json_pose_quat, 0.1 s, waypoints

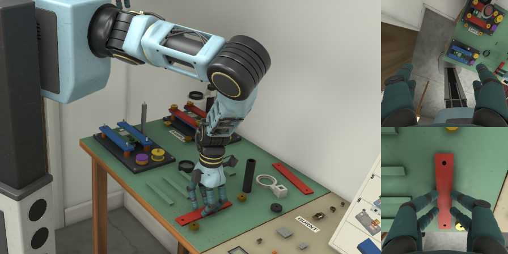R 189 -398 22, 0 0 -100, -37 -93 0, 19, tips 19 -18 131, 19 18 131, -19 18 131, -19 -18 131. L 397 106 438, 0 0 -100, 0 -100 0, 112, tips 19 66 131, 19 -66 131, -19 -66 131, -19 66 131. Base. Camera -737 -825 759, 79 42 -45, 50 -86 8
{"right": {"position": [0.189, -0.398, 0.022], "rotation": [0.002, -0.982, 0.189, 0.000], "gripper": 0.019, "thumb": [0.019, -0.018, 0.131], "index": [0.019, 0.018, 0.131], "middle": [-0.019, 0.018, 0.131], "ring": [-0.019, -0.018, 0.131]}, "left": {"position": [0.397, 0.106, 0.438], "rotation": [0.000, -1.000, 0.000, 0.001], "gripper": 0.112, "thumb": [0.019, 0.066, 0.131], "index": [0.019, -0.066, 0.131], "middle": [-0.019, -0.066, 0.131], "ring": [-0.019, 0.066, 0.131]}, "base": [0.000, 0.000, 0.000]}

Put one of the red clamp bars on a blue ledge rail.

{"right": {"position": [0.189, -0.399, 0.015], "rotation": [0.002, -0.983, 0.184, 0.000], "gripper": 0.020, "ring": [-0.019, -0.019, 0.131]}, "left": {"position": [0.397, 0.107, 0.438], "rotation": [0.000, -1.000, 0.000, 0.000]}}
